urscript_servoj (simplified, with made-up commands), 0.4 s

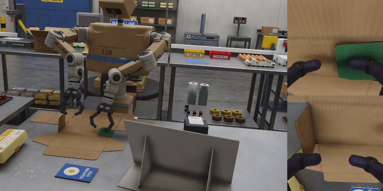R joints 93 10 -117 79 -56 -12 67, 510 -144 87, 35 2 -94, -4 100 0, 40, tips 0 -28 130, 0 28 131. L joints 76 -6 -110 58 -50 -17 64, 486 10 14, 34 -16 -93, 2 99 -16, 40, tips 0 28 130, 0 -28 131. Torso joints 546. Base. Camera 1950 437 693, -95 -13 -30, -15 99 6
right: servoj([1.6278, 0.1822, -2.0394, 1.3800, -0.9850, -0.2028, 1.1682])
right: rq_move(175)
right: set_thumb([0.000, -0.028, 0.130])
right: set_index([0.000, 0.028, 0.131])
left: servoj([1.3346, -0.1046, -1.9209, 1.0145, -0.8671, -0.3004, 1.1106])
left: rq_move(175)
left: set_thumb([0.000, 0.028, 0.130])
left: set_index([0.000, -0.028, 0.131])
set_torso([0.546])
set_base([0.000, 0.000, 0.0000])

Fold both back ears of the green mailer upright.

right: servoj([1.6015, 0.3280, -2.0638, 1.4522, -0.9255, -0.2395, 1.0813])
left: servoj([1.3318, -0.1015, -1.9222, 1.0150, -0.8619, -0.2991, 1.1079])
left: rq_move(172)
left: set_thumb([0.000, 0.030, 0.132])
left: set_index([0.000, -0.029, 0.131])
set_base([0.000, 0.000, 0.0003])
